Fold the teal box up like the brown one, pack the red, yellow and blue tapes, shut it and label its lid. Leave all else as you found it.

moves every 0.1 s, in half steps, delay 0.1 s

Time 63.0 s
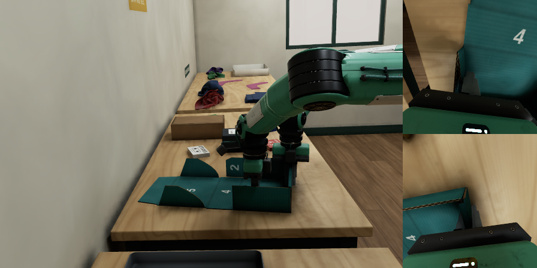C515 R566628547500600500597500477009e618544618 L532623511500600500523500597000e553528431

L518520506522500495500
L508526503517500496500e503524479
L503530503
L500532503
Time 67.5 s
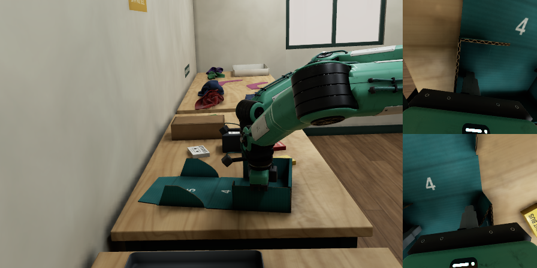C515 R537624558500600500522500598000e611544609 L537629512504599515523484596000e554533423

R511500509500500500500
R518498493
R530498485
R537496482
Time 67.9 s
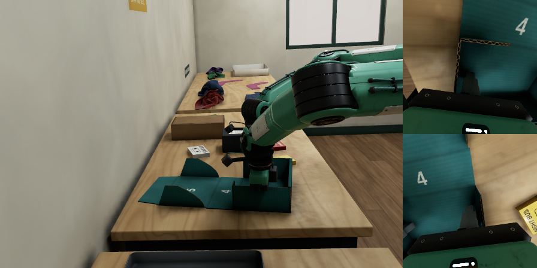C515 R541624560500600500522500598000e614543613 L537629512504599515523484596000e554533423

R535496483
R522498489
hold
hold
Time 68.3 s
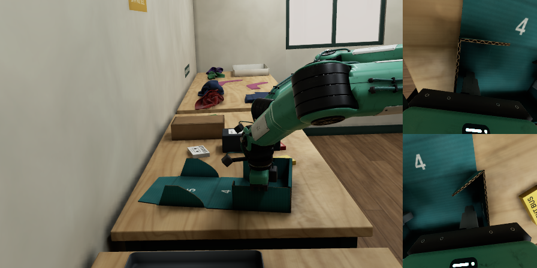C515 R548623556500600500522500598000e616543615 L537629512504599515523484596000e554533423

hold
hold
hold
hold
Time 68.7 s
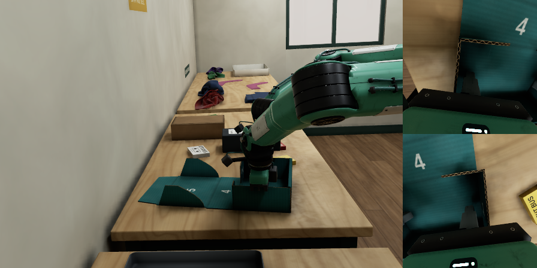C515 R548623556500600500522500598000e616543615 L537629512504599515523484596000e554533423

hold
R500458500e501474504 L501482502493500501500
R501418502e503448510 L501440502487500503500
R505402506500496500500 L501402502487500506500
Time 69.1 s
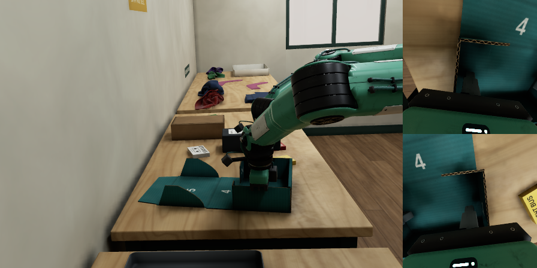C515 R548620556500600500522500598000e616541616 L536628512504599513523486596000e554532424

R516412513500490500511 L503394497487500506500e505434512
R526436533500474500500 L492406499488502505500
R534468558500458500522 L474426504490502503510
R542490577500448500500 L444454505495502507500
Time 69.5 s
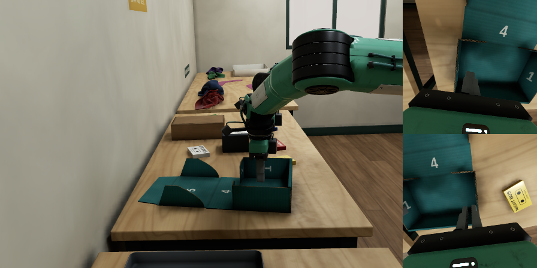C515 R550602560500600500513500599011e620531621 L536607513500600504524496597000e555518426

R549500585500442500512e561496556 L420478505501504510511e499498517
R550504586500440500500e564498553 L406494504505504512500
R550502586500438500511e566502549 L400500506505504512509
R553504586502438499500e569506547 L397504506506504513500
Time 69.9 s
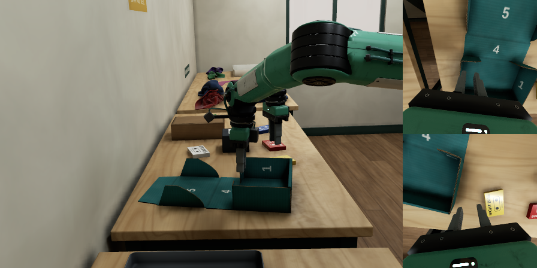C515 R560601577500600500471500596034e634530633 L520601514494600503526498596018e555516429

R553504586502438499512e570502542 L397504506506504513509
R550502586500438500500e573502540 L396500505506504513500
R550500586500438500511e571500534 L396500505505504515509
R551502585500438500500e570500530 L396500505505504515500
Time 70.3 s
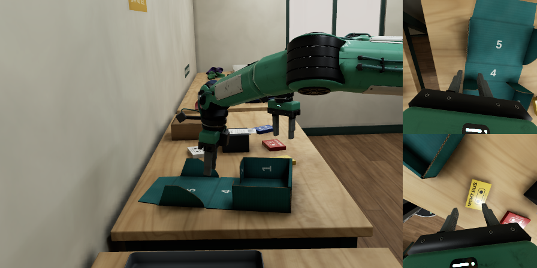C515 R569602594500600500436500576057e650530643 L500601515488599507529497596036e554521435

R551502585500438500512 L403502504506504513500
R550502586502438499500 L439500502
R551502585503438500512 L480502498501502504500
R551500585501438502500
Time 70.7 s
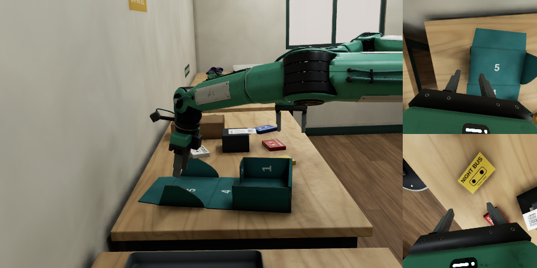C515 R581603616500600500406501534080e667531650 L479602516480597511532496595045e554528444

R548500578500442500500e556498510 L503498497
R529500549502464499500e528498505
Re503500500
R500498497500498500500
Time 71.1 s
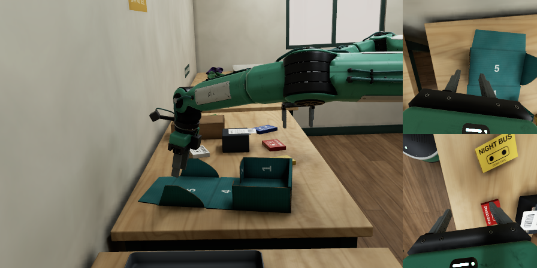C515 R590603631500600500400500497092e680531652 L479602516479597511533497594045e554528444

hold
hold
hold
R502498499
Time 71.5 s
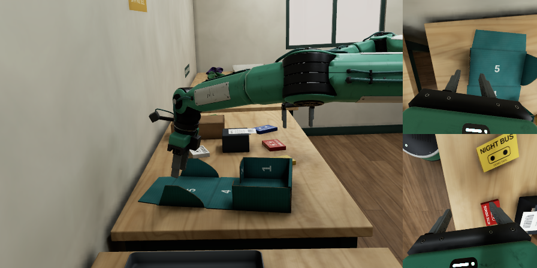C515 R590603631500600500400500496092e680531652 L478602516479597511533497594045e554528444

L502498496
R502498496 L502496496
L502496496
hold
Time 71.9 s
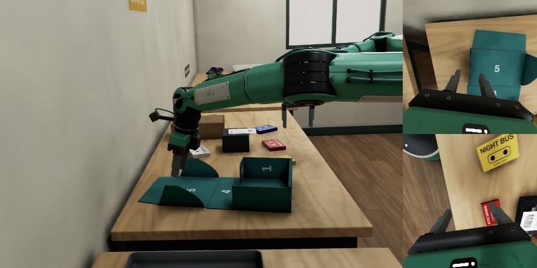C515 R590603631500600500400500496092e680531652 L478602516479597511533497594045e554528444

hold
hold
B504492506
B511478515
B518464524
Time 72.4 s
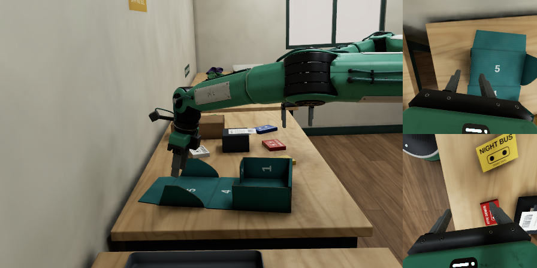C515 R589603632500600500400500494092e679531654 L478601515478597511531497595045e554528444

B521458528
R502502506500500500500 B521458528
B517466523
B510480515
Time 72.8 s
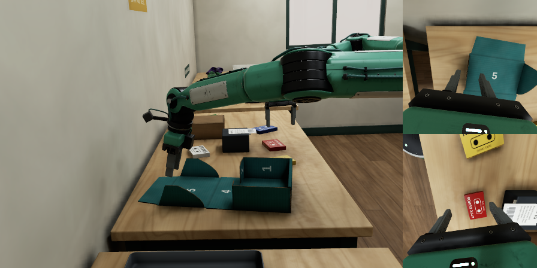C515 R574604644500600500401500487092e663531671 L473602519478597508524497597045e555529453

R504492489
hold
hold
hold
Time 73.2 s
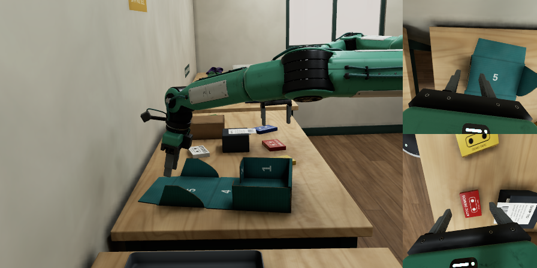C515 R571603643500600501401500485092e658531675 L472601517477597508522497598045e555528453

hold
hold
hold
hold
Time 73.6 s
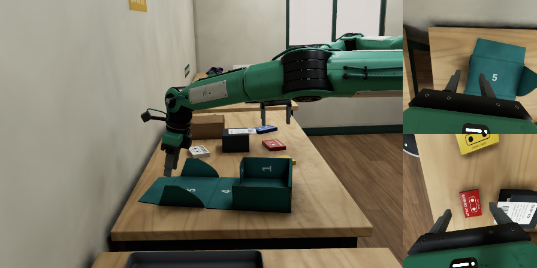C515 R571604645500600500401500485092e658531675 L472602518478597508522497597045e555528454

hold
hold
R499536514
R499574527500500500497
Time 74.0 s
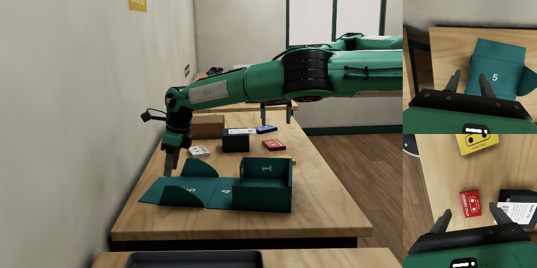C515 R571604645500600500401500485092e658531675 L472602518478597508522497597045e555528454

R499586527
R500578521
R500570513
R501558502e482516494
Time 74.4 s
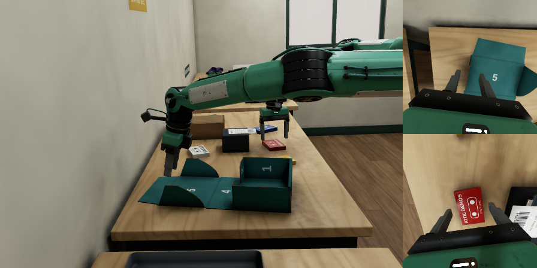C515 R571622650501600500401501485089e656536675 L472602518478597508522497597045e555528454

R500532497e482506494
hold
hold
R504498499500500500474
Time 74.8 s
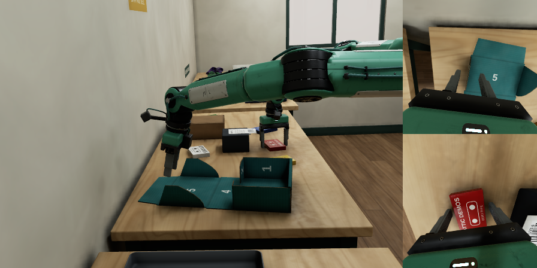C515 R570629650500600500401500485089e654538674 L472602518478597508522497597045e555528454

hold
hold
R500496497
R500488497
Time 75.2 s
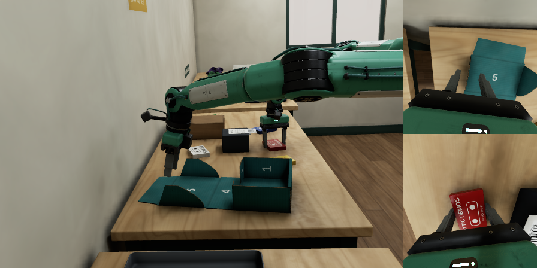C515 R571629651500600500401500485069e654538674 L472602518478597508522497597045e555528454

R500452497501500502493
R502412499501500502504
R502392496
R501396489
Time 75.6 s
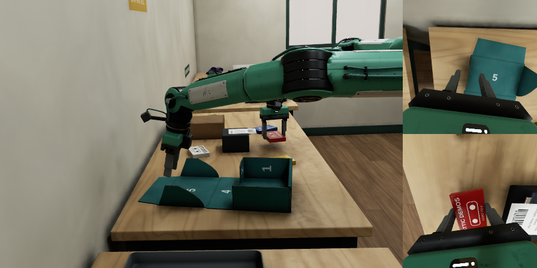C515 R570616651499600500401499485069e657536675 L472602518478597508522497597045e555528454

R495418470499502498500e488472495
R487442448499504498500
R479468420500506500500
R477488402500508500500
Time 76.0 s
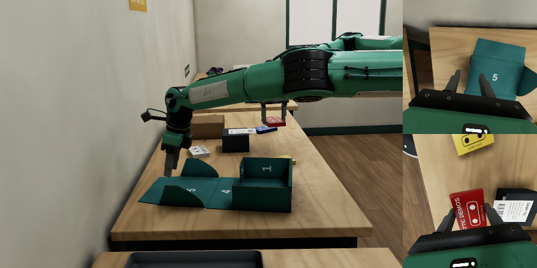C515 R568601643500600500401500487069e657530675 L472602518478597508522497597045e555528454

R476496395500510500500
R476496395500510500500e424494470
R477496393500510500500
R477496393500510500500
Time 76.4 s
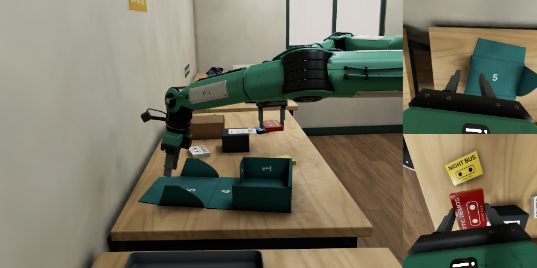C515 R563600621500600500400500494069e643529670 L472602518478597508522497597045e555528454

R476498395500508500500
R476496395500508500500e424496454
R476496395498510501500e425494449
R476496395498510501500
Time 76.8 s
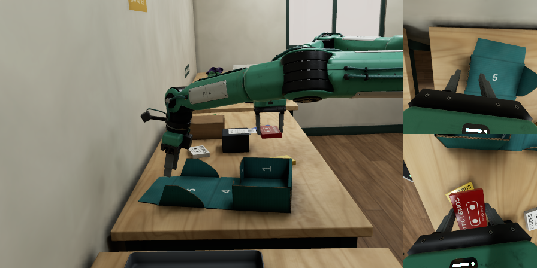C515 R557600598500600500400500501069e627529662 L472602518478597508522497597045e555528454

R476496395500510500500
R476496395500510500500
R476496395500508500500
R477496396500508500500e435498427
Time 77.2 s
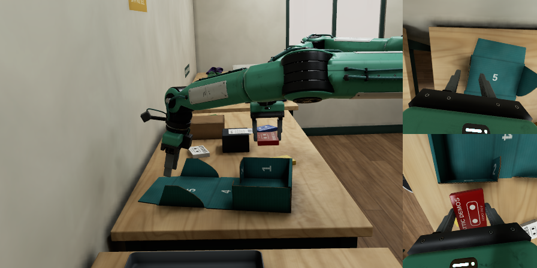C515 R552600575500600500400500508069e611529649 L472602518478597508522497597045e555529454

R476496395498510501500
R474496396498510501500
R477498396500510500500
R476496397500510500500e452504412
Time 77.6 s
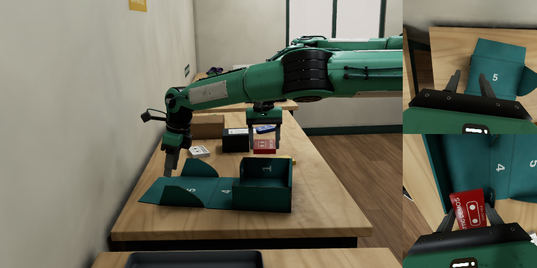C515 R546600553501600500401501516069e598530632 L472602517478597508522497597045e555528454

R477498396500508503500e455502407
R478496403500508503500e462504409
R488496439
hold
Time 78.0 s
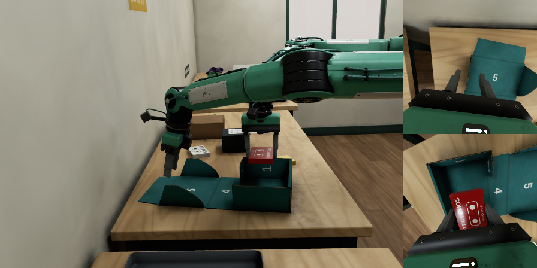C515 R541600532500600501402500522069e588530613 L472602517478597508522497597045e555528454

hold
R504498505
hold
hold
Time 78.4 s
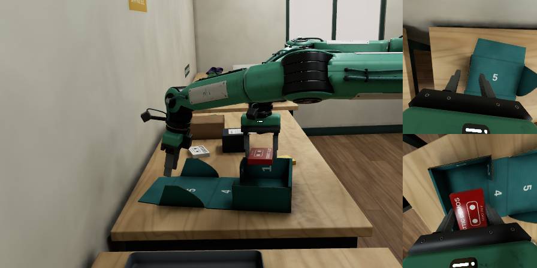C515 R541599531500600500402500522069e588530611 L472602518478597508522497597045e555529454

R501498502
R503498503
hold
hold
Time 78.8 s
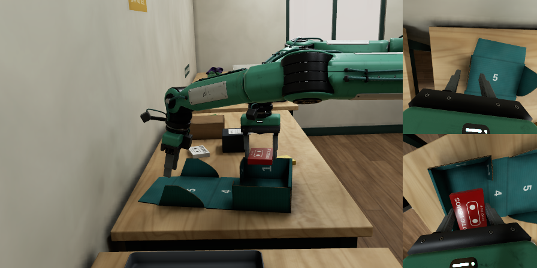C515 R541599531500600500402500522069e588530611 L472602517478597508522497597045e555529454

hold
R501544502
R501590502
R504608502e495562485
R503596500e497554484
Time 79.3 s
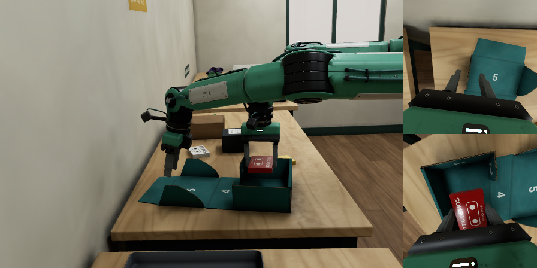C515 R541606531500600500402500522069e587536610 L472602517478597508522497597045e555529454

R503576500e498546486
R503556500500500500517e500536487
R501528502
hold
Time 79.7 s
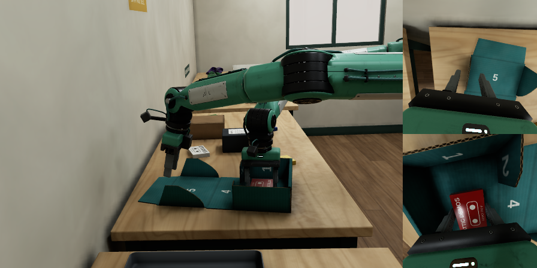C515 R540627531500600500402500522074e587545608 L472602517478597508522497597045e555529454

R503498500
R503490500
R503452500
R501410502
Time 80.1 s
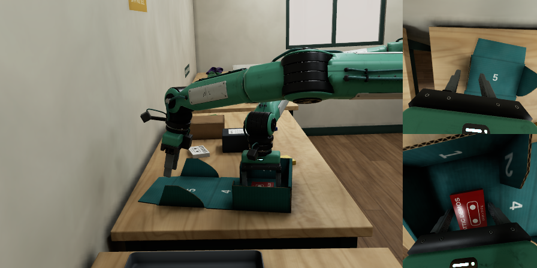C515 R541627531500600500402500522086e587546608 L472602517478597508522497597045e555529454

R504392505500502500500e500444513
R506398510500506500500e503444519
R510424533500516500500e512456532
R517452559500526500500
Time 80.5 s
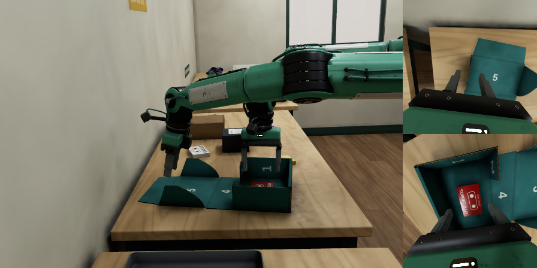C515 R541607532500600500403500524086e588534611 L472602517478597508522497597045e555529454

R525478584500538500500
R528494600500546500500
R531502607499550498500e550502589
R531504607499550498503e554496585
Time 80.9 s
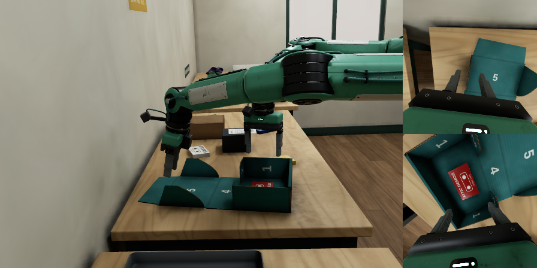C515 R545601549499600500413499548086e595530627 L472602517478597508522497597045e555529454

R531504605500550500500
R531504605502550499500
R530502606502550499500
R530502606502550499500e567498566
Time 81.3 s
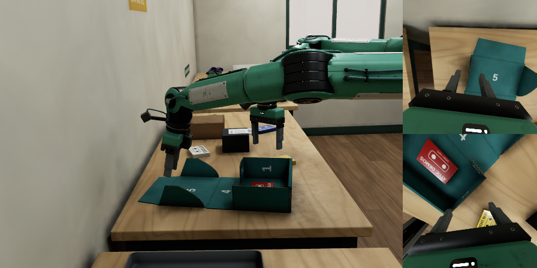C515 R551602569500600500433500574089e608530645 L472602517478597508522497597045e555529454

R530502606500550500500e566500559
R528502597500546500500e565502552
R519500560500528500500
R508500519
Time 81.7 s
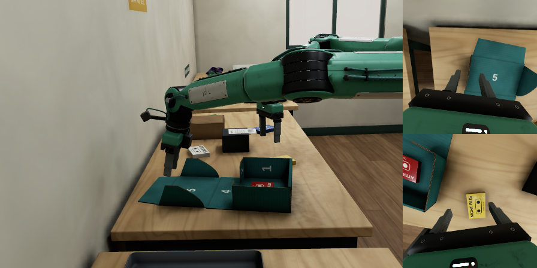C515 R557603595500600500469500595089e623529659 L472601518477597508522497597045e555529454

hold
hold
hold
hold
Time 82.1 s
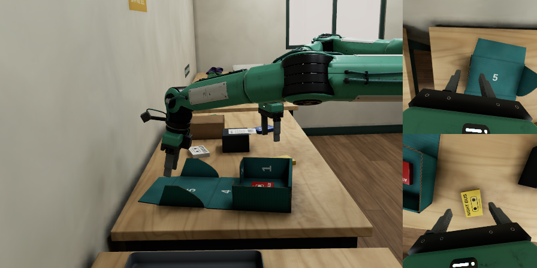C515 R558603597500600500473500596089e625530660 L472602517478597508522497597045e555530454

R518536506
R533574514
R537586516
R530578511e505530503
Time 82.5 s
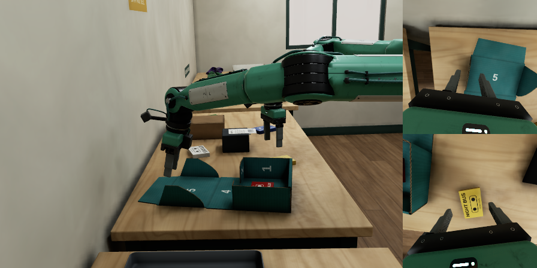C515 R562611599500600500473500596089e627534662 L472602517478597508522497597045e555530454

R518572506e497528497 Le501506507
R506558500500500500474
R502534499
R502510499
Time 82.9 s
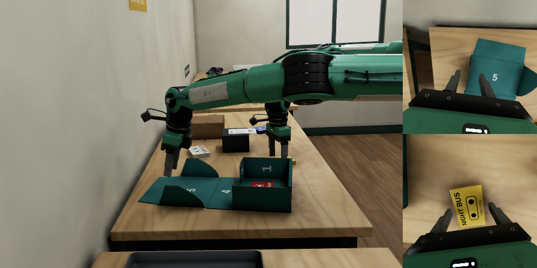C515 R565626600500600500473500596089e628540662 L472602518478597508522497597045e555530454

R502502499501500502500
R502494499
R502458499500500500493
R502416499500500500504
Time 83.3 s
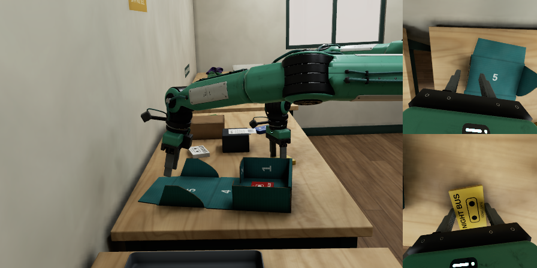C515 R565628600500600500473500596070e628541662 L472602518478597508522497597045e555530454

R503394497e508454506 Le501506507
R500398494500498500500e503452500
R493416477500490500500
R485438458500482500500
